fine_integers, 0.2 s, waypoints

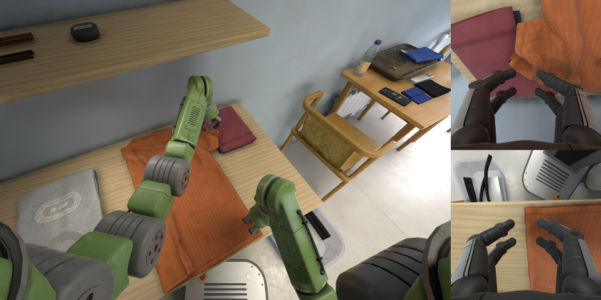R 282 -120 71, 0 0 -100, -45 89 0, 36, tips 18 -26 147, 18 26 147, -18 26 147, -18 -26 146. L 699 74 113, 26 -4 -96, -23 97 -10, 32, tips 18 24 147, 18 -24 146, -18 -25 146, -18 24 146. Base. Head 0 54. Camera 105 0 746, 58 0 -81, 0 -100 0
28238,-11984,7120,-7338,30513,-28,3578,1848,-2563,14669,1842,2616,14676,-1842,2602,14664,-1842,-2603,14633,69890,7382,11272,-3485,28583,-1026,3212,1831,2417,14657,1842,-2395,14633,-1842,-2465,14606,-1842,2447,14620,0,0,0,-9,9498

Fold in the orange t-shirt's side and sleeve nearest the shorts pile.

28238,-11984,5920,-7338,30508,-23,3563,1848,-2597,14690,1842,2596,14665,-1842,2546,14667,-1842,-2583,14633,70888,4981,10672,-5317,28100,-1454,3219,1830,2410,14659,1842,-2407,14629,-1842,-2518,14643,-1842,2546,14656,-12,-1,0,-9,9493
